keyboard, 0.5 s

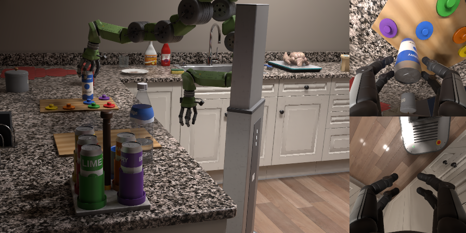R 94 663 2320, 0 100 0, -50 0 -87, 40, tips 18 -28 147, 18 28 146, -18 28 146, -18 -28 146. L -446 415 2308, -22 97 11, -47 0 -88, 60, tips 19 38 147, 18 -38 147, -18 -38 146, -18 39 147. Base. Camera 1471, 1 26 96, 100 -3 0

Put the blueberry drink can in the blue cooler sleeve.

L> x32 thumb 0 -13 1 index 0 14 -1 middle 0 15 0 ring 0 -14 0
